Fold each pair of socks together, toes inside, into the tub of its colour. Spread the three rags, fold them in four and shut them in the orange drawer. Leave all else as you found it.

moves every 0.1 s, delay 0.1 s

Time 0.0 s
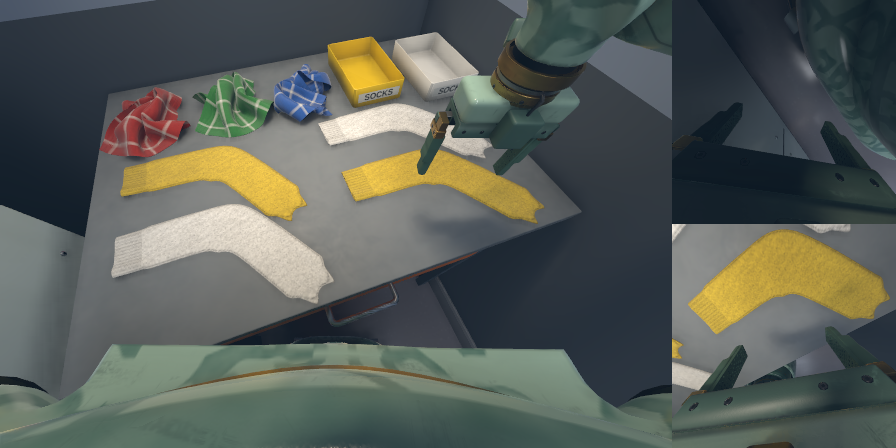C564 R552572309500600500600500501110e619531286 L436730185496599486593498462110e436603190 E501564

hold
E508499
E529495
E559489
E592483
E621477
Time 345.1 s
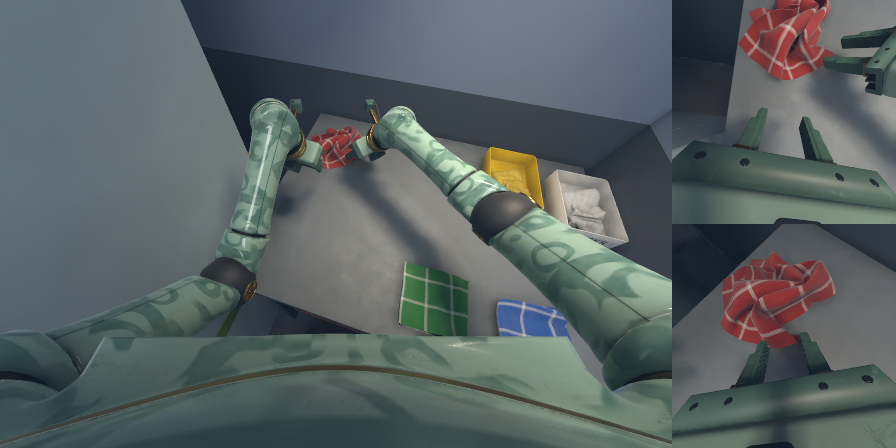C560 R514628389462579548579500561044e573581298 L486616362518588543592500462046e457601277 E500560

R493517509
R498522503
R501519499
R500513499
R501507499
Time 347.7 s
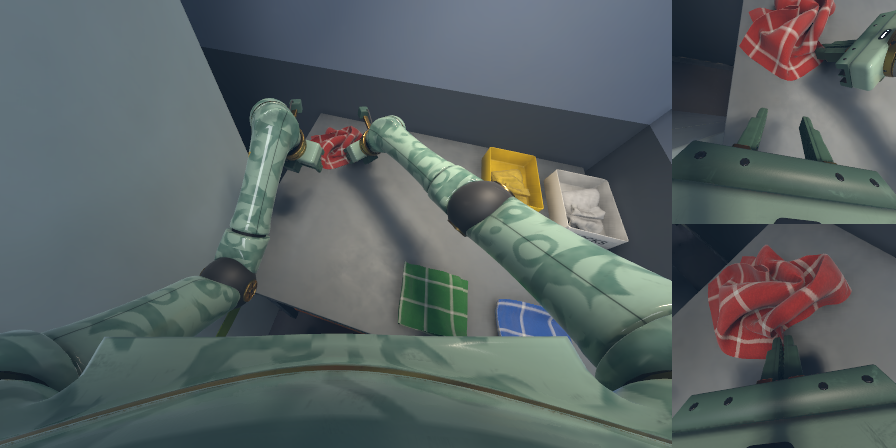C560 R513636394463578550580500561003e561578301 L486616362518588543592500462046e457601277 E500560

R525491481496513498500 L505501512
R531491477497514498500 L507502513500501501500
R529495477498513498500 L507502510
R528498478498512499500 L506502507499501500500
R527498479498511499500 L508502506499501500500
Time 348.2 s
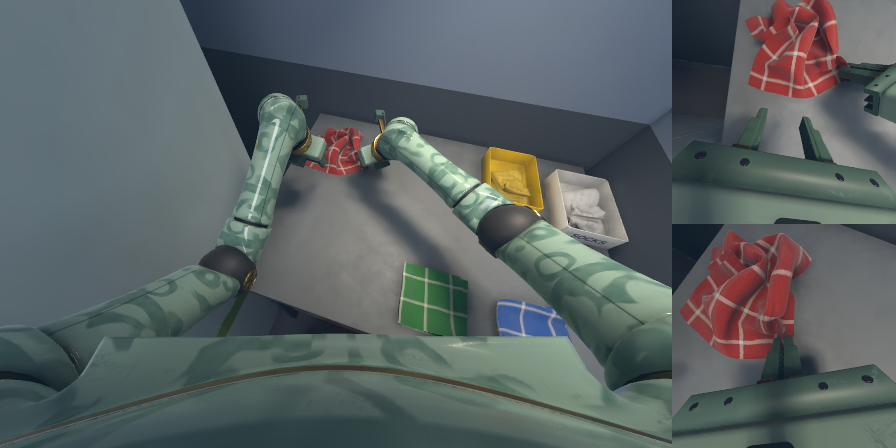C560 R525633384475582552590500543003e576586295 L488617368518589543592500461046e457598281 E500560

R529498479497511499500 L510502506
R532499478497512499500e526505485 L512503506500501501500
R536499477497513499500 L514505507499502501500
R540499474497514499500 L517509509498502501500
R543499473497514499500 L521512511498502501500
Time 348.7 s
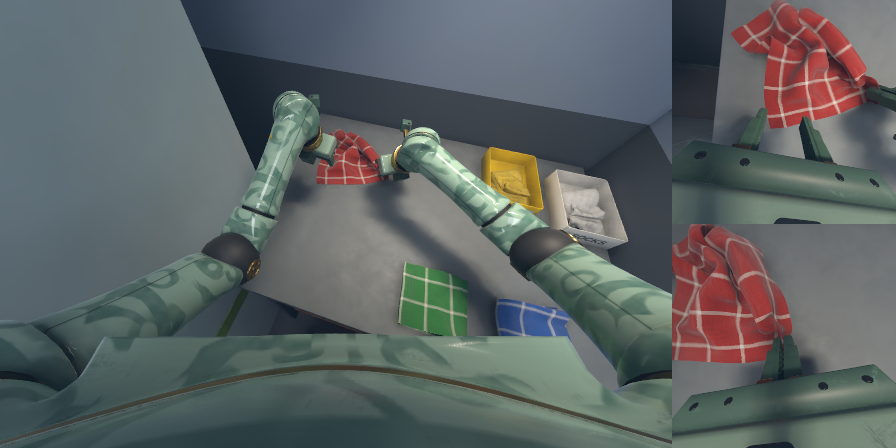C560 R542633373488584552597500523003e590590286 L495619372518590540591500459046e459594285 E500560

R544499473497513499500 L523513510499502500500
R529499482497509500500 L516509506499502500500
R511499493
hold
R500500500500500499500
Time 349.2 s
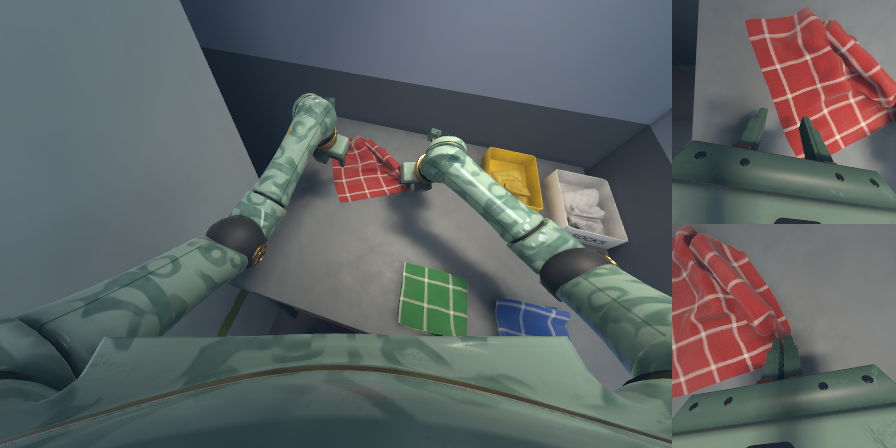C560 R556633364496587550600500507003e601591278 L502624376518591538590500456046e462588290 E500560

hold
hold
hold
R498499500 L497499500 B500500499
R495499501 L494499500500499500500 B500499497
R491499502500499500500 L491500499500498500500 B500498494
